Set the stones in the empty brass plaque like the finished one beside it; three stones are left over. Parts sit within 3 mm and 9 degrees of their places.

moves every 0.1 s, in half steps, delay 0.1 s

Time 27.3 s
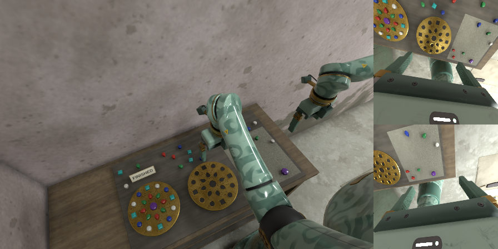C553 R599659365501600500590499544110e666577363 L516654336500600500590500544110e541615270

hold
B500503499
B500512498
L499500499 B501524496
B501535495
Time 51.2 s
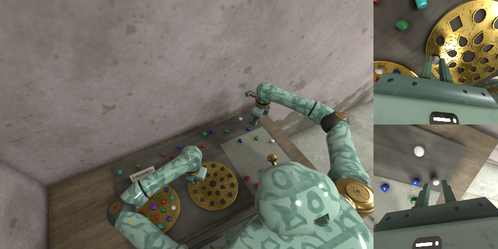C553 R579725419500600500559500581031e634668371 L493723337500600500593500464018e436673293

R501520499 L500510500
R500512500
hold
hold
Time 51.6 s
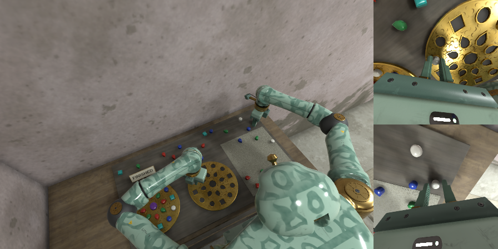C553 R579729419500600500559500581031e633670371 L493725337500600500593500464018e436674293

R500498497500500500469 L500502497500500500510
L500502497500500500509
R500498500
hold
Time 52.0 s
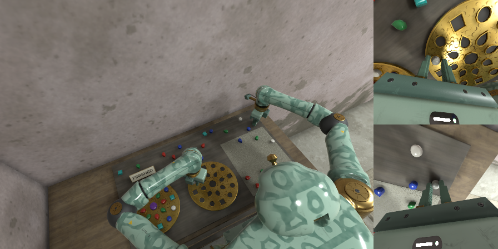C553 R579729419500600500559500581018e633670371 L493725337500600500593500464027e436674293

R500496500 L500496500
R501482499 L500480500
R497466494 L499466501500498500503
R482462478 L490470510500490500500
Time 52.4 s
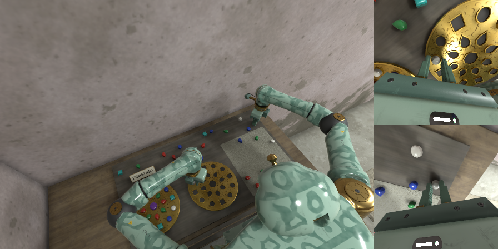C553 R579726419500600500559500581018e634668371 L493723337500600500593500464027e436671293

R463470461 L477482522500480500500
R445482442 L466490534500474500500
R433488428 L459494541500472500500
R429492424 L458496542500474500500
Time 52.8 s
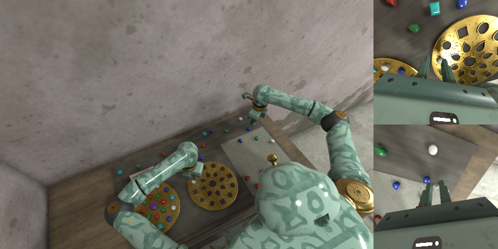C553 R571721410500600500559500581018e631666372 L487719343501600500598499478030e435668293

R429492424 L455496542501474501500
R428492423 L456498544501474501500
R429492421 L456500544501474501500e505506506
R428492423 L456500544501474501500
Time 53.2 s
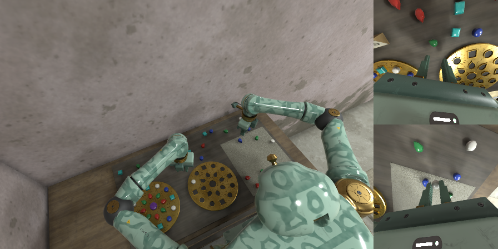C553 R555720394500600500559500581018e623664374 L478719352500600500600500497030e436668295

R428492423 L455502542501472501500
R429494424 L458502542500472500500
R429494424 L458502542500474500500
R428496423 L456502544501474501500
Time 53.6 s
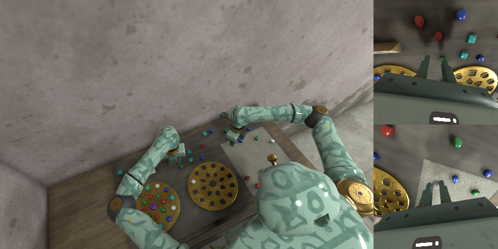C553 R542719381500600500559500581018e614662375 L470719360500600499599500515030e437668296

R430496423 L456504541503474500500
R433498426 L458506540503474500500
R436500428 L460508540501474501500
R447502443 L468508533501474501500
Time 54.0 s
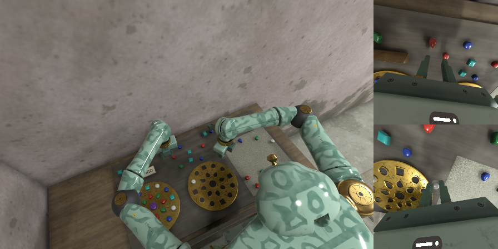C553 R525718363500600501559499581018e595659374 L460721370501600500593499536030e442668302

R460504458 L478508523501476501500
R478504477 L488506511501484501500
hold
hold
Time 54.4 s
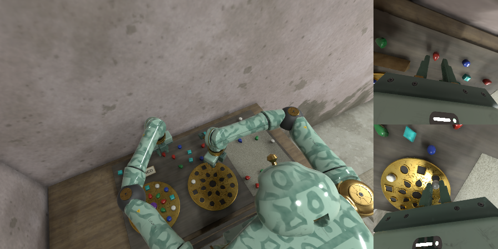C553 R518719356500600500559500581018e588659372 L456723375500600500587500549030e444669304

hold
R501498499 L501498499
hold
R501500501
R501504504
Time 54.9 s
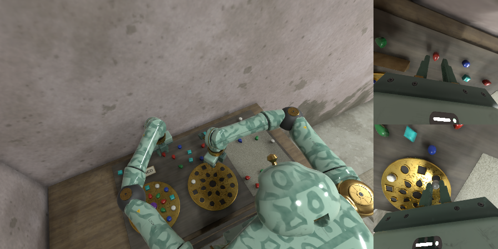C553 R518719356500600500559500581018e589659372 L456723374500600500587500548030e444669303

R500512503
R501520501
R500522500 L501504499
R500520500 L501516499
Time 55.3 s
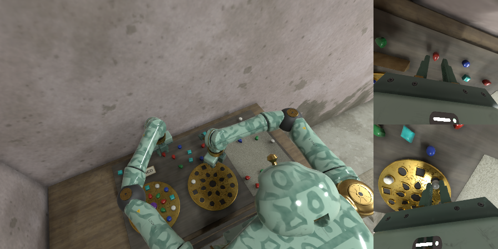C553 R518723357500600500559500581018e589662372 L456723374500600500587500548030e444669303

R500516497 L501522499500502500500
R500512497 L500522497
R501508499 L501516499
hold
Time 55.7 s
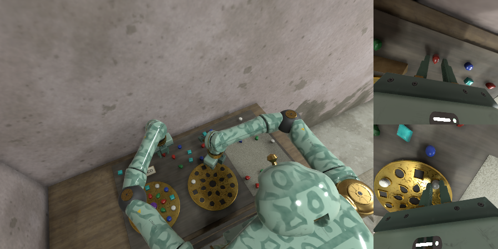C553 R518726357500600500559500581018e588663372 L456727374500600500588500548030e444671303

L500500500
hold
R500500500499500499510 L500500500500500500470
R500500500499500499509
hold
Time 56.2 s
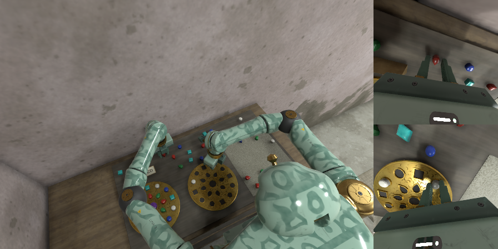C553 R518726357500600500559500581028e588663372 L456728374500600500588500548017e444671303

R501500499
R501490499 L500490497
R501472499e501490501 L501472499
R511466503501500501504 L506464495500508500500
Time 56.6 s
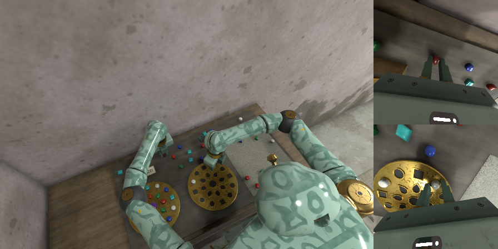C553 R518725357500600500559500581027e588662372 L456726374500600500588500548017e444670303

R528476509 L518472484500522500500
R546486520 L528484474500534500500
R559492525 L537488466500538500500
R564496528 L539490463499538499500
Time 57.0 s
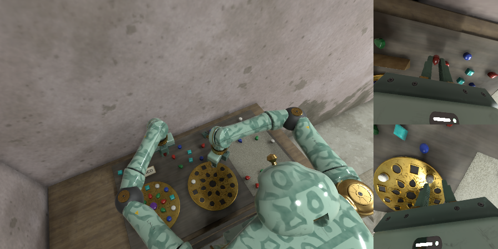C553 R525720360499600500559500581031e598661374 L460721371500600501595500532017e441669300

R567496528 L542490460499538499500
R567498528 L542492460500538500500
R567498528 L542494460499538501500
R567500528 L542494460497538500500
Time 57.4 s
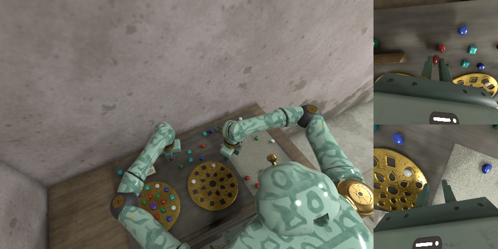C553 R537720365499600500559500581031e609660375 L467720364500600501600500508017e438669298

R567500528 L542494460499536499500
R567500528 L541494462499536499500
R567498528 L541496462500538500500
R567500528 L542496460500538500500
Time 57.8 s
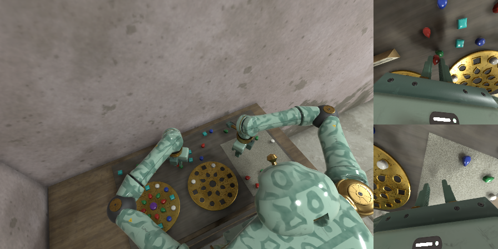C553 R553720371499600500559501581031e627661373 L477719355500600500597500478017e436670295

R567502528 L542496460499538499500
R567502528 L542496460497538500500
R567502528501498499500 L541496462500538500500e504510502
R567502528 L542496460500538500500
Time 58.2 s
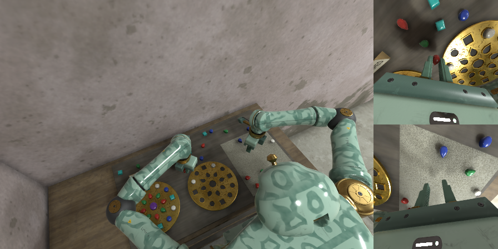C553 R567720377499600500559501581031e640662369 L486718347500600500587500452017e436670295

R567502528 L542498460499536499500
R566504529 L542498460499536499500
R566504529 L542498463500538500500
R566504529 L541500462500538500500
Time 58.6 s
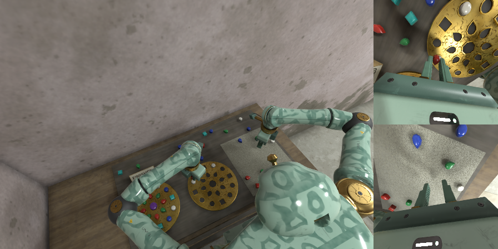C553 R581721383500600500558500581031e652663363 L494718339500600500571500430017e437672296

R563506526 L539502463500538500500
R554508523 L535504467500538500500
R543508517 L528504474500538500500e512518510
R529506511 L518504484497528500500
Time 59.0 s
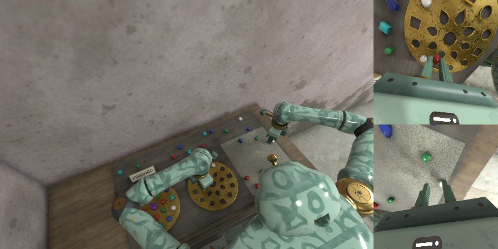C553 R593723388500600500558500581031e659664357 L502718332500600501549501413017e439674298

L507502493499514499500
L501500499500504500500
hold
hold
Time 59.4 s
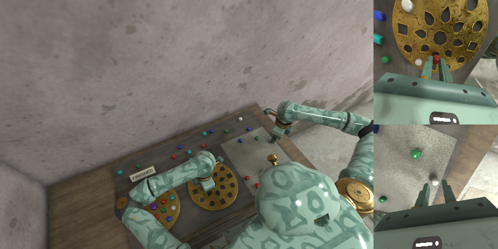C553 R595723389500600500558500581031e660664357 L504719330500600500540500409017e440675298

L499510499
R500502500 L497522497
R499510499 L497526497
R497518497 L499520499
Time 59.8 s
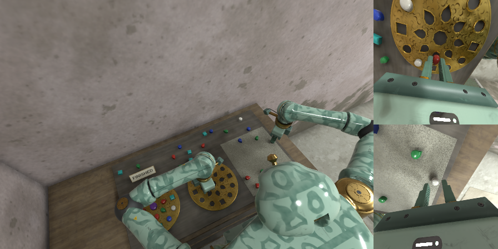C553 R595724389500600500558500581031e660664357 L503722330500600500541500409017e440678297

R497520497 L500514500
R500520497 L500510500
hold
hold
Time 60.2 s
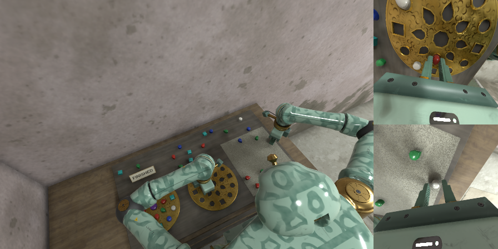C553 R595728389500600500558500581031e660665357 L503725330500600500541500409017e440680297

hold
R500500500500500500469 L499502499500498500510
L499502499500498500509
hold
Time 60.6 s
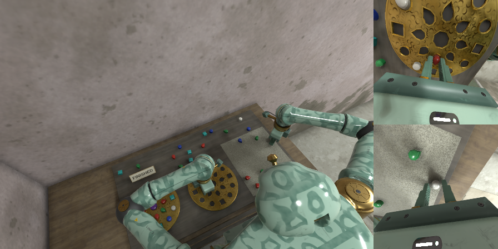C553 R595728389500600500558500581019e660666357 L503725330501600500541500409018e440680297

hold
R499496499 L501496499
R499482499 L501482499
R496466496 L501468501500500500504
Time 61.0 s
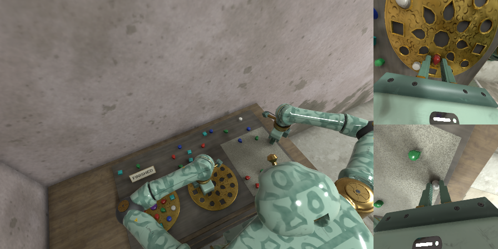C553 R595728389500600500558500581018e660665357 L503725330501600500541500409026e440679297

R480466478 L502468520500492500500
R460476458 L503480541500484500500
R441486440 L502490561500480500500e523494528
R430488428 L500494571501480501500e530500532
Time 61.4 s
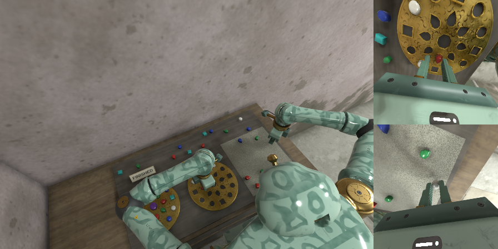C553 R589722383500600500558500581018e656663360 L504719336501600500548500412030e442674301

R423488424 L503496574501480501500
R421490421 L503498577500480500500
R423492421 L503500577500480500500
R423494421 L504502578503480500500
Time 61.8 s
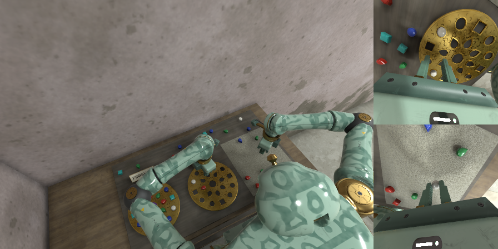C553 R575720370500600500558500581018e647662365 L504719350500600499559499419030e448674306

R425494422 L505502575503480500500
R422494422 L503502577503480500500
R421496421 L504504578501480501500
R423498424 L503506577501480501500e557506532
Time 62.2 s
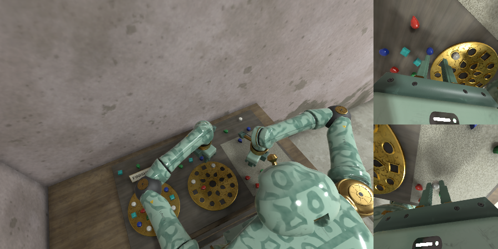C553 R557719352500600501558499581018e622658374 L505719368500600499571499430030e460673315

R426498424e388496506 L505506575503480500500
R429500430 L502508569503480500500
R441504440499500501500 L502510555503480500500
R456506456 L503510541503482500500
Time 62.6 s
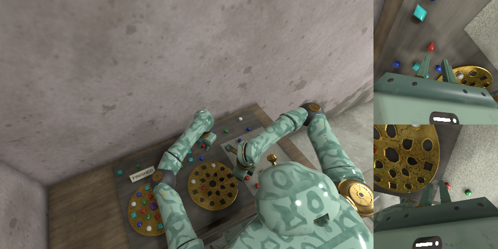C553 R541719337501600501558499581018e600657375 L506721383501600499581499441030e472673321

R475504477 L502506523501488501500
hold
L500500500
L500500497503500500500
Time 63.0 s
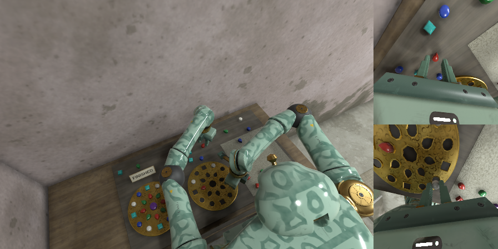C553 R537720333500600500559500581018e596657374 L506722387500600499585499447030e476673322

hold
hold
R501512499
R501522499 L500500500
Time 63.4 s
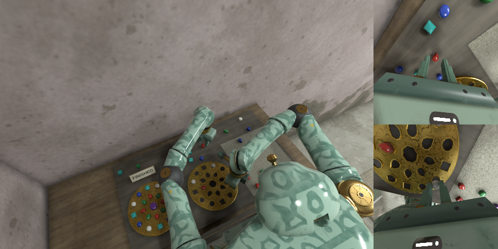C553 R537720333500600500559500581018e596658374 L506723387500600500585500447030e475673322

R500524497 L500510500
R499520499 L500522500500502500500
R500514500 L500524500
R501510499 L500520500
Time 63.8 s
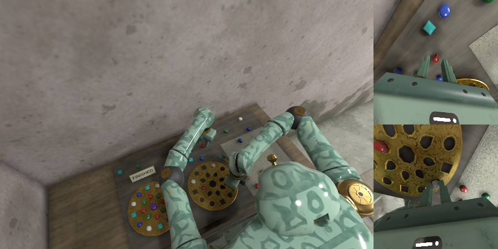C553 R537725333500600500558500581018e596661374 L506726387500600500584500446030e475675322

L500512500
hold
hold
R501502499500500500510 L500498497500500500470
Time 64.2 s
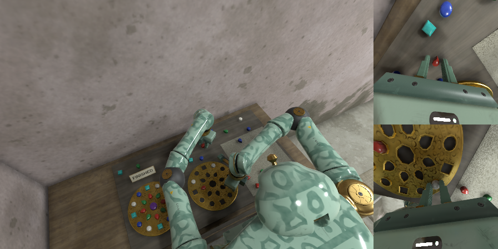C553 R537726333500600500558500581018e596662374 L506728387500600500584500446030e476676322

R501502499500500500509
hold
hold
R500496500 L500496500
R500482500 L500480500
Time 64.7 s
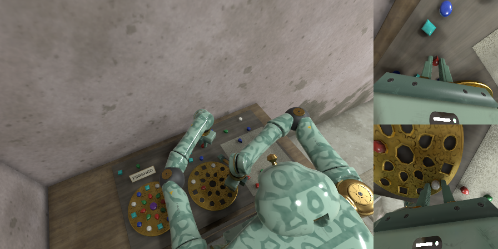C553 R537726333500600500558500581027e596662374 L506728387500600500584500446017e475676322

R501466504500500500504e506482500 L502466496500498500500
R513468526500498500500 L502466485500486500500
R524480555500494500500 L504478472500474500500
R534490583500490500500 L506484459500468500500
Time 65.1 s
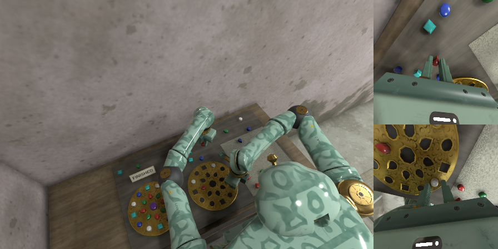C553 R539721337500600500558500582027e602659375 L506722385500600500588500452017e472673321

R538494596500490500500 L505486449500466500500
R542498603501492499500 L505488444499466499500
R543498605501492499500 L505490441499464499500
R542500603501490499500 L506492442497466500500
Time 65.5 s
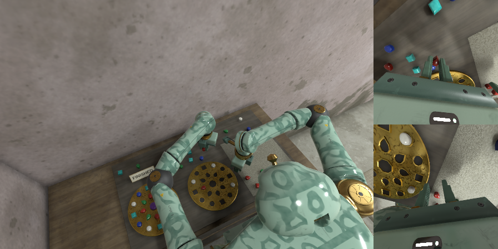C553 R547720357500600500552500585031e619661375 L507720375500600501597500474017e462671317

R543500605500490500500 L506492442497466500500
R542502603501492501500 L506492442499466499500
R543502605503492500500 L505494441499466499500
R542504603503492500500 L505496441499466499500
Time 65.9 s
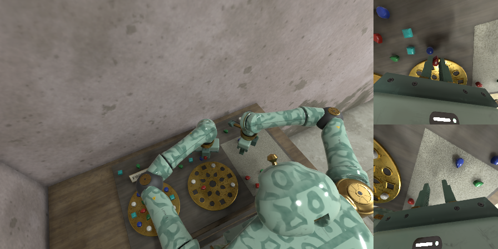C553 R555720376500600499547501588031e628663373 L508718364500600501600500496017e457668314

R540504602501492499500 L505496444499466499500
R539506600501492499500 L506498445497466500500
R536508595503490500500 L506500448499466501500e481490485
R530510576503490500500 L504504458500466500500
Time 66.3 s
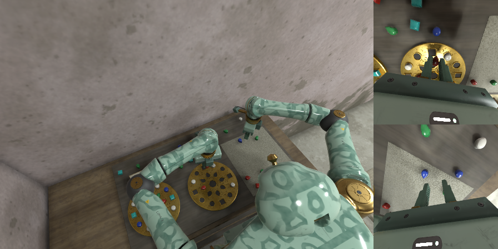C553 R565721400500600499541501591031e632666372 L509718351500600500597500523017e450663309

R522510556503492500500 L504506469500468500500
R509506530 L501504483499478499500
R501502510
hold
